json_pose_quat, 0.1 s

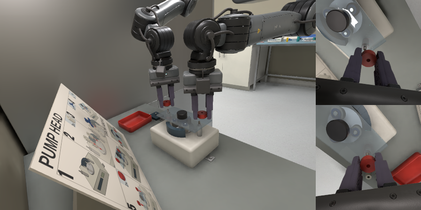R 615 -68 966, 0 0 -100, 83 -56 0, 27. L 614 81 968, 0 0 -100, -65 76 -1, 26. Base. Camera 963 338 1199, -55 -73 -41, -76 64 -12
{"right": {"position": [0.615, -0.068, 0.966], "rotation": [0.001, 0.884, 0.468, 0.001], "gripper": 0.027}, "left": {"position": [0.614, 0.081, 0.968], "rotation": [0.002, -0.345, 0.939, -0.003], "gripper": 0.026}, "base": [0.000, 0.000, 0.000]}

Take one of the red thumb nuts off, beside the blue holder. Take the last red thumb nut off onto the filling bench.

{"right": {"position": [0.611, -0.077, 0.970], "rotation": [0.001, 0.947, 0.320, 0.001], "gripper": 0.019}, "left": {"position": [0.607, 0.104, 0.969], "rotation": [0.002, -0.436, 0.900, -0.003], "gripper": 0.018}}
